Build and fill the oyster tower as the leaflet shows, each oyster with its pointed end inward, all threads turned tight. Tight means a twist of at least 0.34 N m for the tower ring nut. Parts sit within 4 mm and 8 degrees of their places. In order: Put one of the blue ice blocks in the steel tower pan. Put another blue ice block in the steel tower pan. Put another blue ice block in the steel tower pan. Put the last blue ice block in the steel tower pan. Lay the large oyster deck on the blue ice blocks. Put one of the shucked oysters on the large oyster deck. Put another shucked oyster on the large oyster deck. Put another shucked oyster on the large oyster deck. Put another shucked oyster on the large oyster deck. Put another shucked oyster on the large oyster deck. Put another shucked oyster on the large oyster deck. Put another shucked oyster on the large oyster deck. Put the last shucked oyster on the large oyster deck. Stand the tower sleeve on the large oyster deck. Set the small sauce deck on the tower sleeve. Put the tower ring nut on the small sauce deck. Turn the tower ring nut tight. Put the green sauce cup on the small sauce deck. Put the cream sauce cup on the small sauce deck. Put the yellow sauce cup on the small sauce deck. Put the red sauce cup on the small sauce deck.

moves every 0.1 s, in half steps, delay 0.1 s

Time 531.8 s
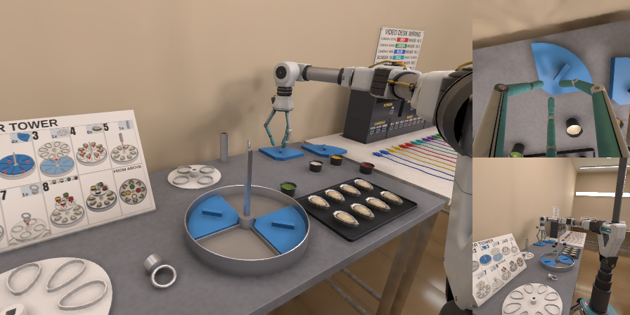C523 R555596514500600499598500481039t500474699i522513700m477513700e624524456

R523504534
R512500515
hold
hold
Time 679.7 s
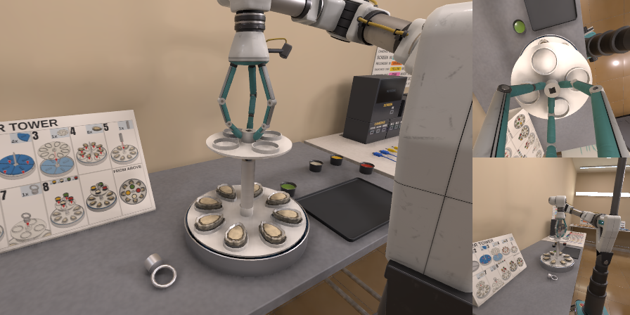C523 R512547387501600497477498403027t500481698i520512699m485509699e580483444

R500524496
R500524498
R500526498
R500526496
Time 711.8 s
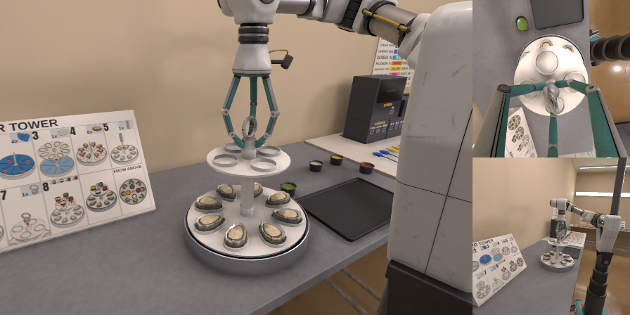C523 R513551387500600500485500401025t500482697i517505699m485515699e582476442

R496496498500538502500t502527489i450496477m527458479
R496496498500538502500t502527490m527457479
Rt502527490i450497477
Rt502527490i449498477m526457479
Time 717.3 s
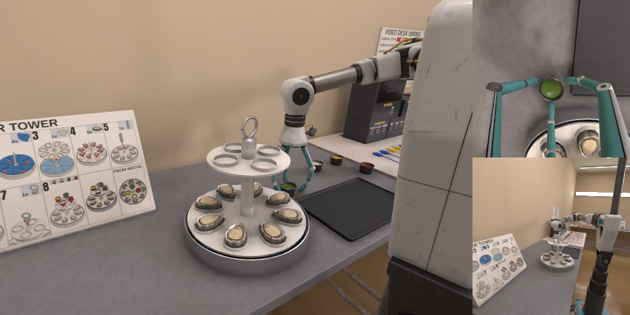C523 R548605433500600500504500400065t500461700i534519700m466519700e632507444

hold
Rt500503500i497499500m503498500
Rt500508500i493496500m508496500
Rt500502500i499499500m502499500
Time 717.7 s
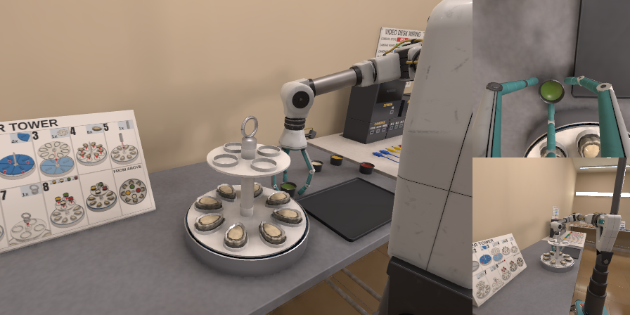C523 R548606433500600500504500400062t500463700i532519700m468518700e632508444

Rt500505499i493496498m507496498
Rt500502500i498499500m503498500
Rt500505500i496498500m504498500
Rt500504501i501501501m499501501
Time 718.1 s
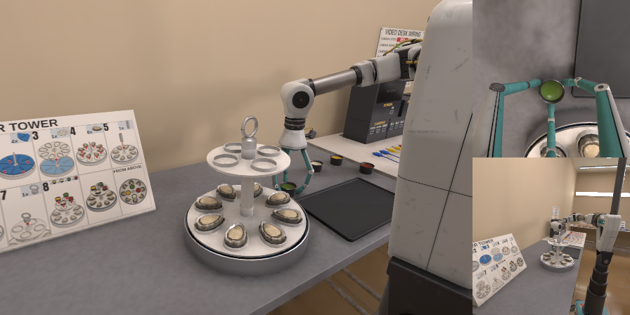C523 R548606433500600500504500400049t500469699i527516699m474515699e632508444

Rt500501500i498499500m502499500
Rt500504499i493496499m508495498
Ri493496498m508495498
R500494496t500506499i493496498m508495498
R500478496m508496498
R498458496
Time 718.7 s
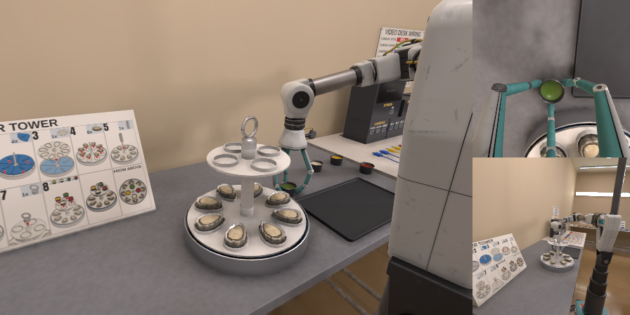C523 R548606433500600500504500400046t500471699i526515699m475514700e632507444

R485426495500498500500i493496499
R471402493500494500500
R453384489500492500500e469460509
R438376486500490498500e451450515
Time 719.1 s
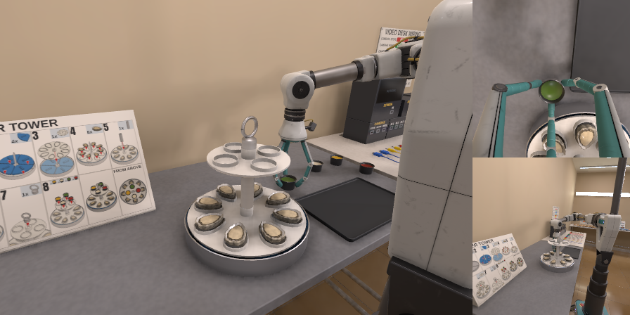C523 R545595432499600500505500400046t500471699i526515700m475515699e631504445

R430374483500490498500
R425376477500488498500
R423378474500488500500
R421380470500488500500
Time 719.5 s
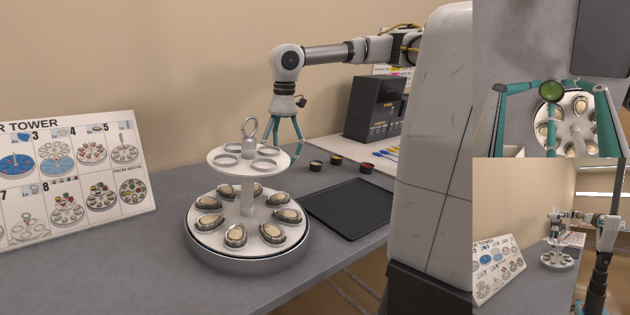C523 R535577430500600500511500401046t500471699i526515700m475515699e620496447

R420382466500488500500
R420382460500486500500e417442498
R419384454500486500500
R420386448500488500500
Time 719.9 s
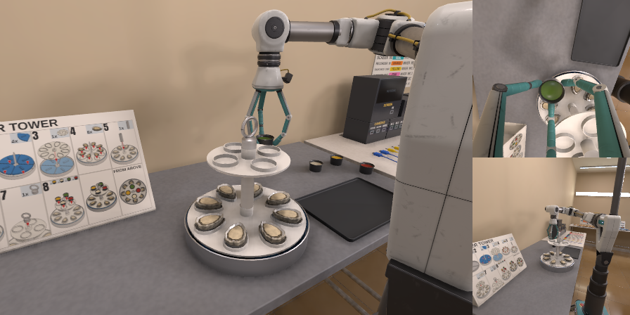C523 R523559425500600500517500402046t500471699i526515700m475515699e606487447

R421392438500488500500
R425398429500488500500
R435416416500488500500i493495498m507495498
R445434411500490502500
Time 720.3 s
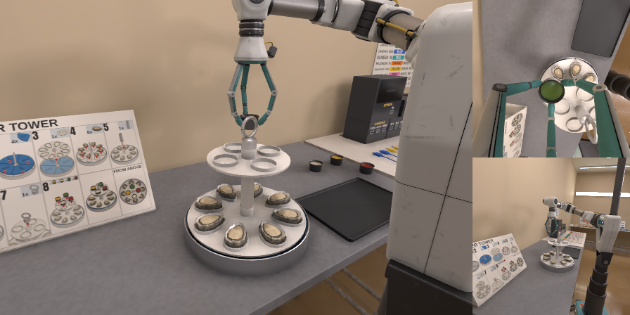C523 R511543416500600500524500403046t500471699i526515700m475515699e592478444

R463468411500492502500
R478498422500494502500
R490526441
R496538462500496500500e488508501
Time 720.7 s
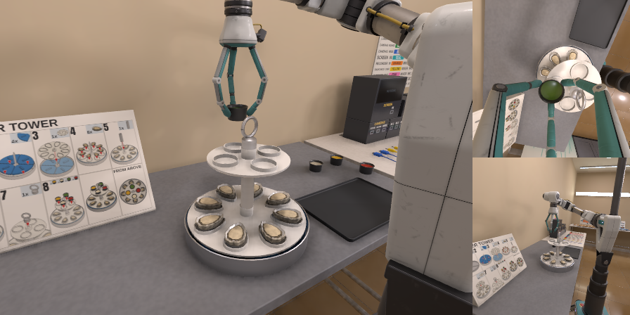C523 R505538404500600500528500404046t500471699i526515700m475514699e584476442

R500532478
R501520488
hold
hold
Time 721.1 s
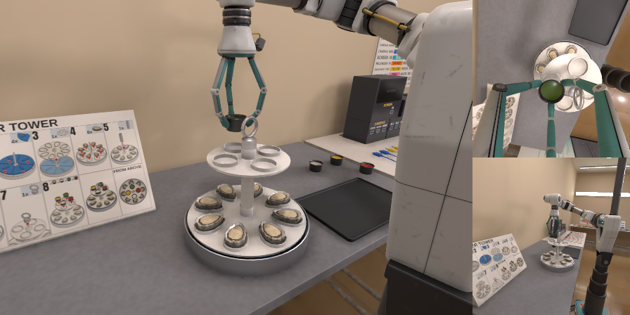C523 R505543400500600500529500404046t500471699i526515700m475514699e583476442

R500500496
hold
hold
hold
R500512496
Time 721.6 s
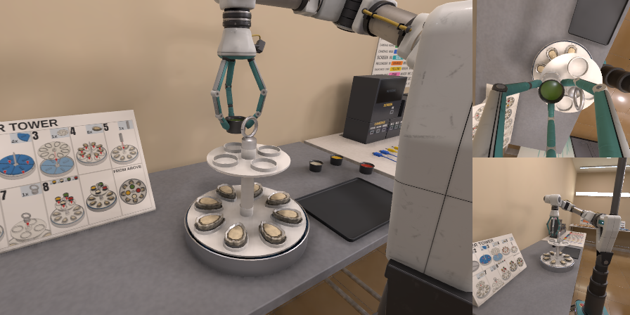C523 R505544400500600500529500404046t500471699i526515700m475514699e583476442

R497528494
R497546494
R500554496
R500552496
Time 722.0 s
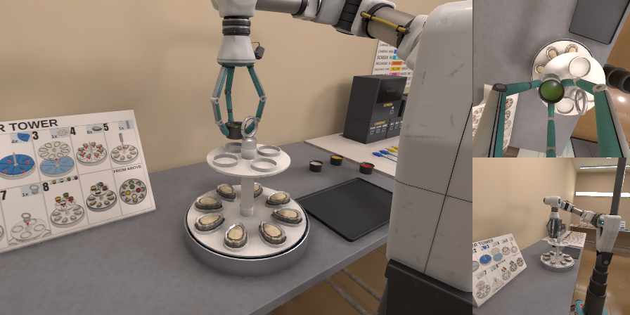C523 R504549400500600500529500404046t500471699i526515700m475514699e582479443

R502544496t500504499i494496498m505496499
R500528496t500501500i498499500m502499500
Rt500499500i501500500m500501500
Rt500499500i501501500m499501500
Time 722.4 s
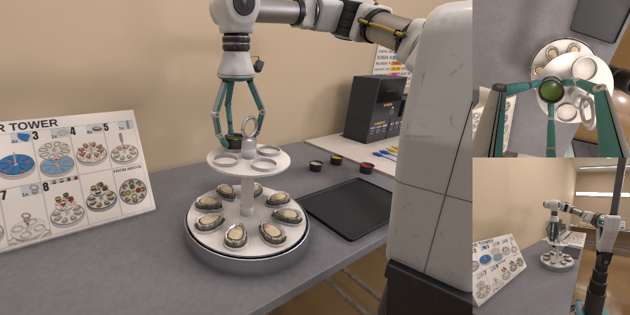C523 R504555400500600500529500404047t500470700i527515700m474514700e581482443

Rt500498500i502501500m498501500
Rt500498500i502501500m498501500
Rt500495500i505503500m495503500
Rt500495500i504502500m495503500
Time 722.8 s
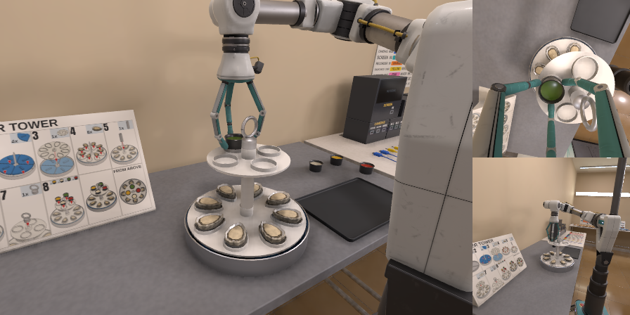C523 R504555400500600500529500404054t500467700i530517700m472516700e581482444

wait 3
Ri500501500
hold
hold
R500480498
R502462498t500497500i502501500m498501500
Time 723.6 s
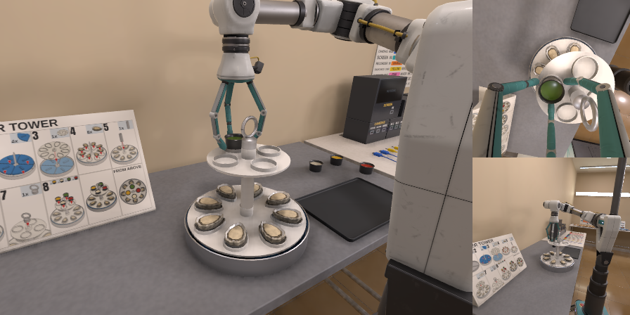C523 R504555400500600500529500404061t500463700i532519700m468518700e581482443

R509444505500496500500
R520436514500492500500i502501500m498501500
R544438540500484498500m499501500
R567448564500480500500
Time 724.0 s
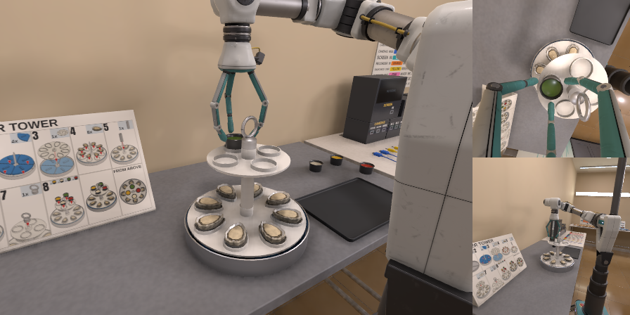C523 R506548401500600500532500405065t500461700i534520700m466519700e585479443

R591466587500474500500e622514514
R606484600500468500500
R613502607502464498500
R615516609502462498500
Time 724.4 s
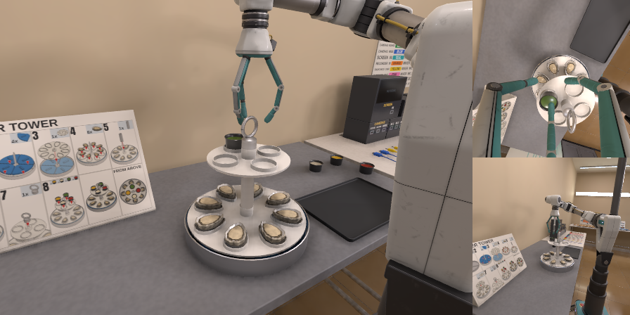C523 R519543415499600500545500410066t500461700i534520700m466520700e605482446

R613530607502462498500
R613542607500460498500
R611552605500458498500e631558481
R611560603500458498500e626556473
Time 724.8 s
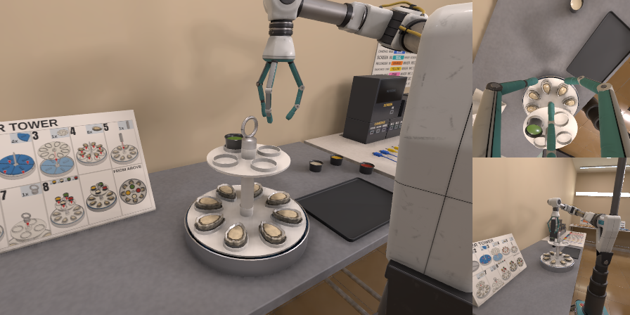C523 R536547432500600499562500422066t500461700i534520700m466520700e625491445

R606568600502458500500e619548466
R604576598502458500500
R600582595502458500500
R598588593502458500500
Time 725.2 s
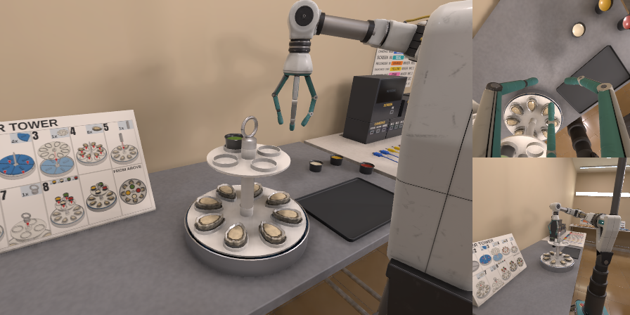C523 R553558448500600499578500437066t500461700i534520700m466520700e642498440

R596594591502458500500
R595600587502460500500
R591604585502462500500
R589606582502464500500
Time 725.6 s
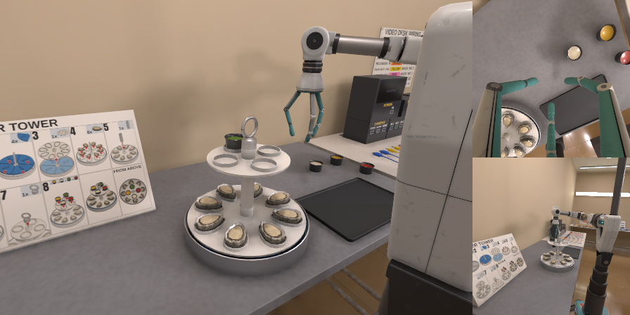C523 R567573463500600499590500456066t500461700i534520700m466520700e652505435

R582606576502466500500
R575600569502470500500
R560582554502478500500
R544560540502484500500
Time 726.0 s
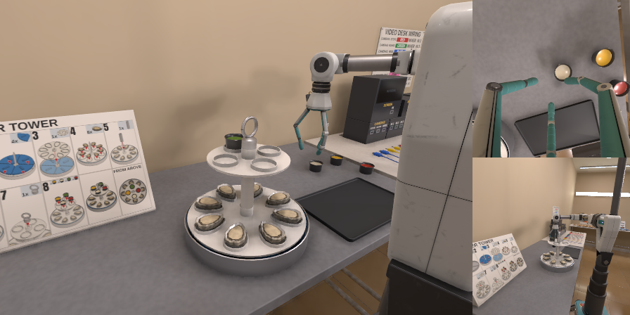C523 R579590475500600499596500472066t500461700i534520700m466520700e657508432

R526536521502490500500
R515518511
hold
hold
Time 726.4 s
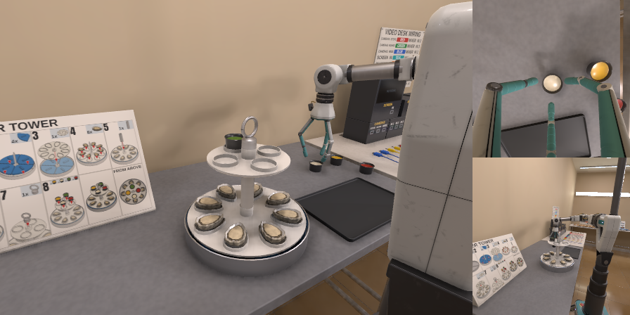C523 R584596479500600500597500478066t500461700i534520700m466520700e658509432

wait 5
R498496498
hold
hold
R500496496
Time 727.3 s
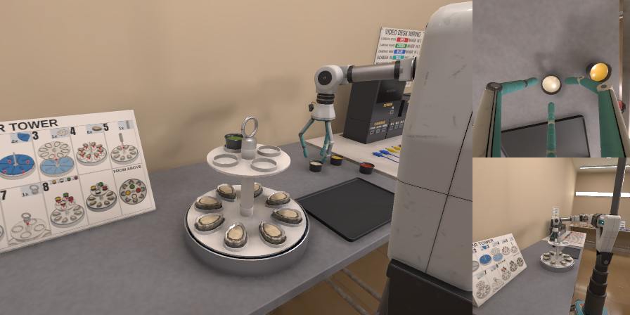C523 R584596480500600500597500478066t500461700i534520700m466520700e658509432

hold
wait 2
R500510496
R502522496
R502538496
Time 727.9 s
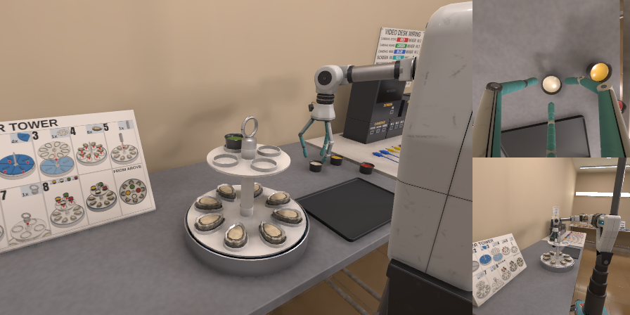C523 R584597480500600500597500478066t500461700i534520700m466520700e658509432

R502544496
R500542496
R500534496
R500522498
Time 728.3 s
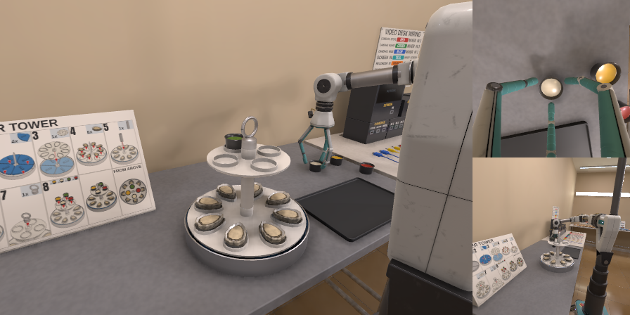C523 R584604479500600500597500477066t500461700i534520700m466520700e657510432

hold
hold
R500498496t500503500i498499500m502498500
Rt500508500i493496500m507496500
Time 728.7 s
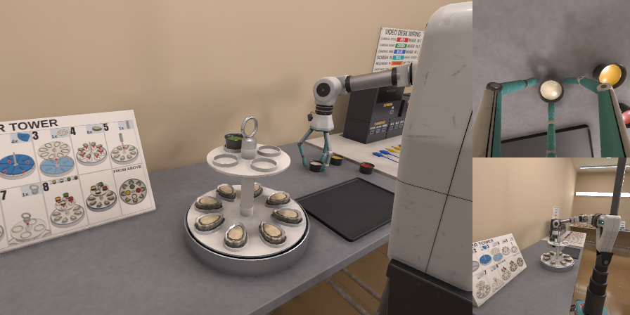C523 R584606480500600500597500478065t500461700i534520700m466519700e656510432

Rt500502500i499499500m501499500
Rt500505499i493496499m507496499
Rt500503500i498499500m502499500
Rt500505500i496498500m504498500
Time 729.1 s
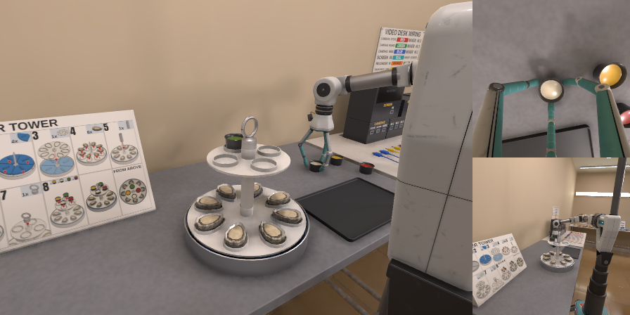C523 R584606479500600500597500478050t500468699i527516699m473515699e657510432

Rt500504500i496498500m504498500
Rt500499500
Rt500504499i495497499m504498499
Rt500506498i494496498m506497498
R500494498t500507498i493496498
R500482498t500506499i493495498
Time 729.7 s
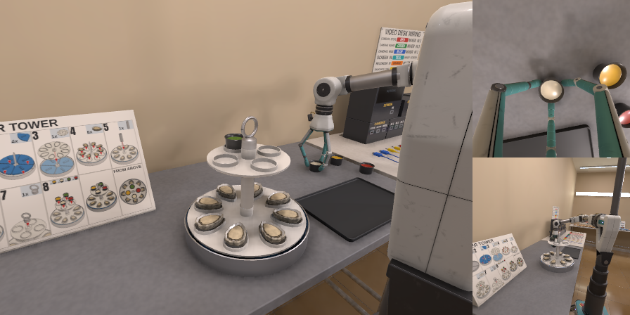C523 R584606479500600500597500478046t500470699i526516699m475515699e657510432

R497466494m506496499
R494450479
R488438459
R479426434
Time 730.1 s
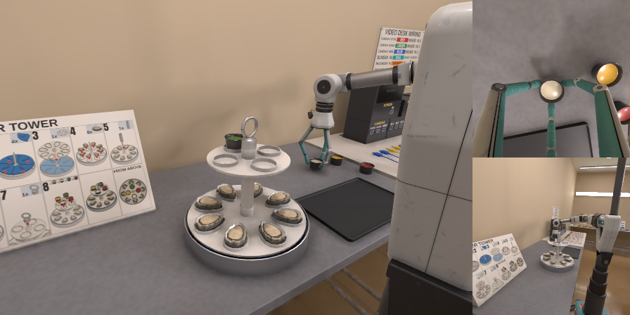C523 R584601478500600500597500478046t500470699i526515699m475515699e658509431

R471418412
R464414399
R461414393
R461416391
